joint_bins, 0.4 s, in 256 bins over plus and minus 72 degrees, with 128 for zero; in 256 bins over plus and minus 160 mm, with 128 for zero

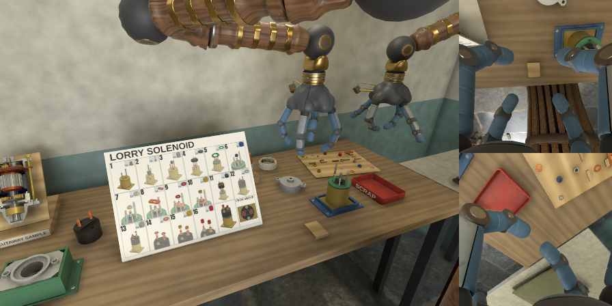R joints 60 97 -116 129 -101 65 -21, 504 -275 207, 0 0 -100, 2 -100 0, 26, tips 0 -23 163, 144 0 159, 0 22 163, -146 0 158. L joints 43 87 -106 139 -105 82 49, 426 108 248, 1 0 -100, 67 -74 1, 86, tips 0 52 179, 53 0 179, 0 -53 179, -53 0 179. Torso joints 456. Base. Camera -191 553 569, 86 -28 -43, -32 -95 -3

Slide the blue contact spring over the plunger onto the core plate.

127 126 126 125 127 127 124 34 128 128 128 128 128 128 128 128 128 128 128 128 158 137 132 132 136 123 96 112 128 128 128 128 128 128 128 128 128 128 128 128 126 128 128 128
